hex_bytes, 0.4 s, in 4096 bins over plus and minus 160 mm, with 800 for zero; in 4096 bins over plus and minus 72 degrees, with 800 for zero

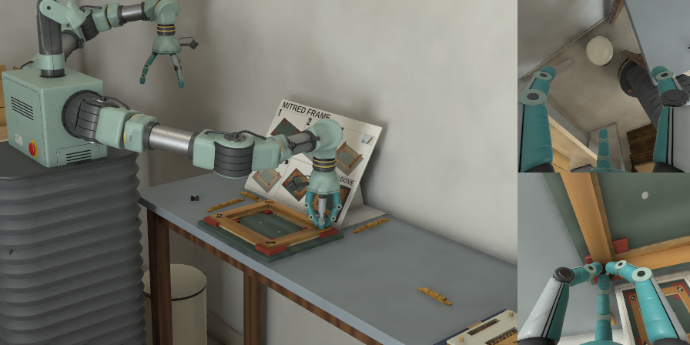R 171 772 1862, 0 100 1, 12 -1 99, 8, tips 0 -11 146, 11 6 146, -11 6 146. L -298 525 2486, 0 100 0, 61 0 -79, 142, tips 0 82 147, 71 -41 147, -71 -41 147. Base. Camera 816, 0 32 95, 100 -1 0

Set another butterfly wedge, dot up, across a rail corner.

7F97FF7EE800800800E8580079981B87D83B83578383C833800800800800800800000800800800800800800800800800800800800
